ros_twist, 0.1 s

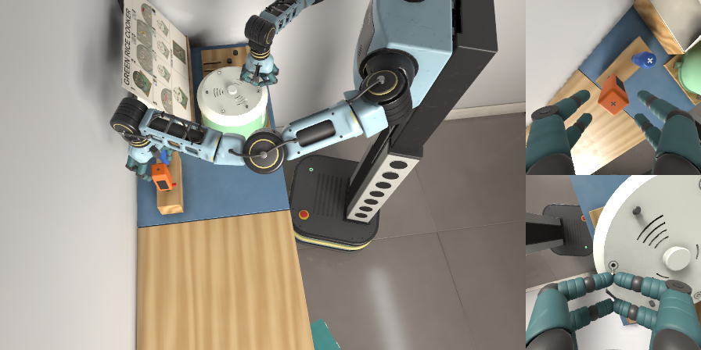R 391 -30 966, 0 0 -100, 100 6 0, 0, tips 19 -7 109, 19 8 110, -19 6 108, -19 -6 108. L 607 354 1034, 0 0 -100, -44 -90 0, 62, tips 19 39 131, 19 -39 131, -19 -39 131, -19 39 131. Base. Camera 242 768 1971, 7 -42 -90, -98 -19 2

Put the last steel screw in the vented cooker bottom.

right_twist: {linear: {x: 0.000, y: 0.000, z: 0.000}, angular: {x: 0.00, y: 0.00, z: 0.00}}
right_gripper: {position: 0.000}
right_thumb: {thumb_x: 0.000, thumb_y: 0.000, thumb_z: 0.000}
right_index: {index_x: 0.000, index_y: 0.000, index_z: 0.000}
right_middle: {middle_x: 0.000, middle_y: 0.000, middle_z: 0.000}
right_ring: {ring_x: 0.000, ring_y: 0.000, ring_z: 0.000}
left_twist: {linear: {x: 0.000, y: 0.000, z: 0.000}, angular: {x: 0.00, y: 0.00, z: 0.00}}
left_gripper: {position: 0.062}
left_thumb: {thumb_x: 0.000, thumb_y: 0.000, thumb_z: 0.000}
left_index: {index_x: 0.000, index_y: 0.000, index_z: 0.000}
left_middle: {middle_x: 0.000, middle_y: 0.000, middle_z: 0.000}
left_ring: {ring_x: 0.000, ring_y: 0.000, ring_z: 0.000}
cmd_vel: {linear: {x: 0.000, y: 0.000}, angular: {z: 0.00}}
